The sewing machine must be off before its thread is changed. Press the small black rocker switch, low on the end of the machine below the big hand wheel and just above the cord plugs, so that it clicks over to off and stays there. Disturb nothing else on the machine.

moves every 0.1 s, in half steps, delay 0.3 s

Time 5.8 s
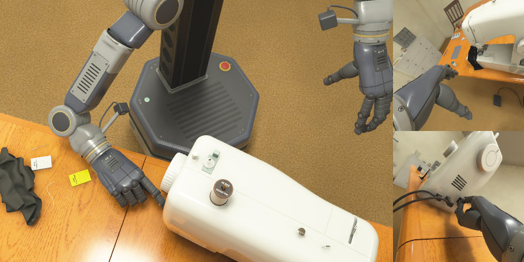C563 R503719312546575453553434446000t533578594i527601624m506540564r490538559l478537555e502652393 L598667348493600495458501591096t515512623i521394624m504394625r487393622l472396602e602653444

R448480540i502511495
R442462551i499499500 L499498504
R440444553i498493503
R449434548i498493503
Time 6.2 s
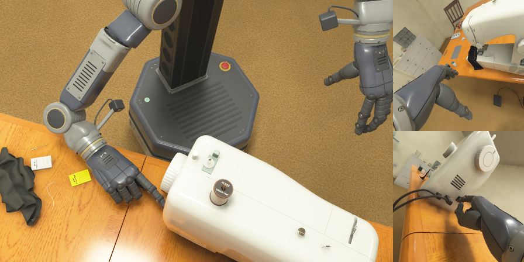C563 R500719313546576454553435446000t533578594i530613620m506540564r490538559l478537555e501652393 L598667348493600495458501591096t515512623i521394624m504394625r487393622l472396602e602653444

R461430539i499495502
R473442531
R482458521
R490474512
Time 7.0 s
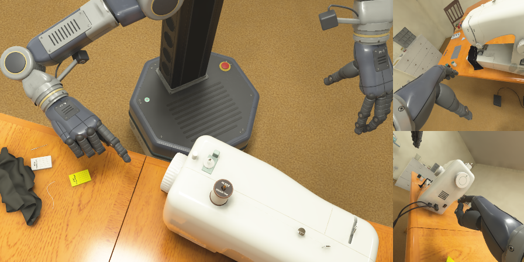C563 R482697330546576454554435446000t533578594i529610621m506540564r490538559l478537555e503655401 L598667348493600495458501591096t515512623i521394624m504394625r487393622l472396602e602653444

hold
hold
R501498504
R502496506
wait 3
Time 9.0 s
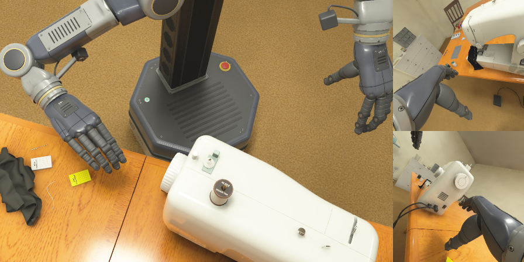C563 R482696330546576454554435446096t515488623i521606624m504605626r487604622l472601604e503655402 L598667348493600495458501591096t515512623i521394624m504394625r487393622l472396602e602653444

hold
hold
hold
hold
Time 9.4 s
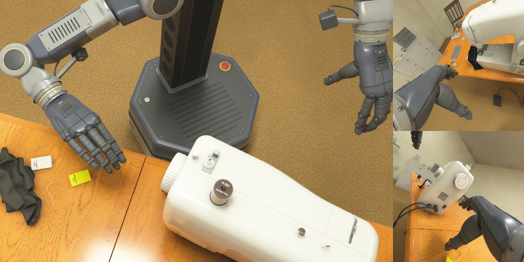C563 R482696330546576454553435446096t515488623i521606624m504606626r488607621l472604602e503655402 L598667348493600495458501591096t515512623i521394624m504394625r487393622l472396602e602653444

hold
hold
hold
hold
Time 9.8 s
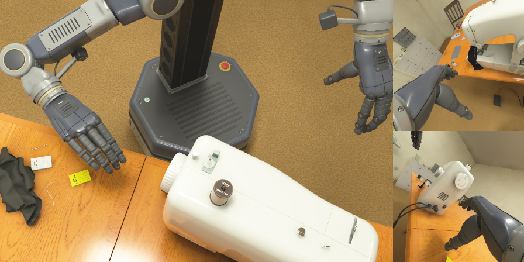C563 R482696330546576454553435446096t515488623i521606624m504606626r488607621l472604602e503655402 L598667348493600495458501591096t515512623i521394624m504394625r487393622l472396602e602653444

hold
hold
hold
hold
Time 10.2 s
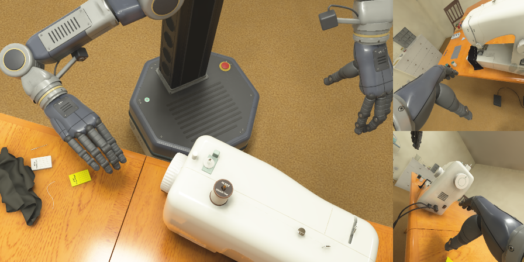C563 R482696330546576454553435446096t515488623i521606624m504606626r488607621l472604602e503655402 L598667348493600495458501591096t515512623i521394624m504394625r487393622l472396602e602653444

done
